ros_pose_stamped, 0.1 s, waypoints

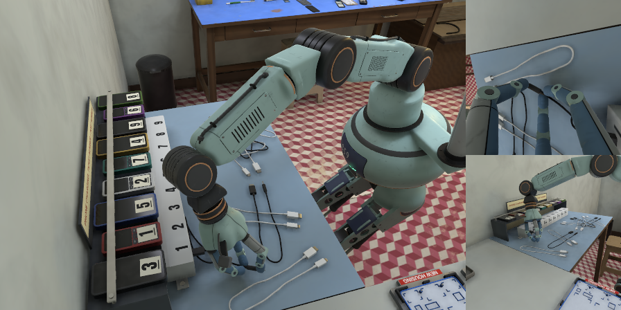R 501 360 33, -33 24 -91, 74 -54 -41, 19, tips 0 -36 147, 9 4 147, -7 4 146. Base. Camera 615 729 672, -18 -73 -66, -97 25 0
pose: {position: {x: 0.5006, y: 0.3604, z: 0.0332}, orientation: {x: -0.872, y: -0.443, z: 0.092, w: 0.186}}
gripper: {position: 0.0194}
thumb: {thumb_x: 0.0000, thumb_y: -0.0359, thumb_z: 0.1467}
index: {index_x: 0.0085, index_y: 0.0038, index_z: 0.1465}
middle: {middle_x: -0.0070, middle_y: 0.0037, middle_z: 0.1464}
base: {forward: 0.0000, left: 0.0000, turn_left: 0.000}

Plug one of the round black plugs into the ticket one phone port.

pose: {position: {x: 0.5020, y: 0.3598, z: 0.0352}, orientation: {x: -0.850, y: -0.431, z: 0.136, w: 0.271}}
gripper: {position: 0.0154}
thumb: {thumb_x: 0.0000, thumb_y: -0.0363, thumb_z: 0.1460}
index: {index_x: -0.0039, index_y: 0.0025, index_z: 0.1405}
middle: {middle_x: 0.0049, middle_y: 0.0033, middle_z: 0.1409}
base: {forward: 0.0002, left: 0.0000, turn_left: 0.000}
